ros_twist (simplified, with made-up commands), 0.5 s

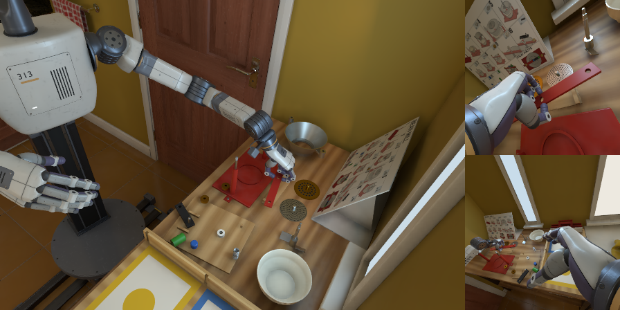R 543 -98 1228, -6 78 -62, 99 12 5, 96, tips 15 -12 123, 21 106 124, 4 106 125, -13 107 122, -28 104 102. L 662 466 906, 0 0 -100, -90 -43 0, 12, tips 17 -28 107, 18 -65 108, 6 -45 63, -10 -42 56, -22 -42 51. Base. Camera 1022 -182 1686, -48 54 -69, 69 72 8

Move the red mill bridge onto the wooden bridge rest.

right_twist: {linear: {x: 0.000, y: 0.000, z: 0.000}, angular: {x: 0.00, y: 0.00, z: 0.00}}
right_gripper: {position: 0.096}
right_thumb: {thumb_x: 0.000, thumb_y: 0.000, thumb_z: 0.000}
right_index: {index_x: 0.000, index_y: 0.000, index_z: 0.000}
right_middle: {middle_x: 0.000, middle_y: 0.000, middle_z: 0.000}
right_ring: {ring_x: 0.000, ring_y: 0.000, ring_z: 0.000}
right_little: {little_x: 0.000, little_y: 0.000, little_z: 0.000}
left_twist: {linear: {x: 0.010, y: 0.019, z: -0.075}, angular: {x: 0.02, y: 0.01, z: -0.39}}
left_gripper: {position: 0.000}
left_thumb: {thumb_x: 0.000, thumb_y: 0.000, thumb_z: 0.000}
left_index: {index_x: 0.000, index_y: 0.000, index_z: 0.000}
left_middle: {middle_x: 0.000, middle_y: 0.000, middle_z: 0.000}
left_ring: {ring_x: 0.000, ring_y: 0.000, ring_z: 0.000}
left_little: {little_x: 0.000, little_y: 0.000, little_z: 0.000}
cmd_vel: {linear: {x: 0.000, y: 0.000}, angular: {z: 0.000}}
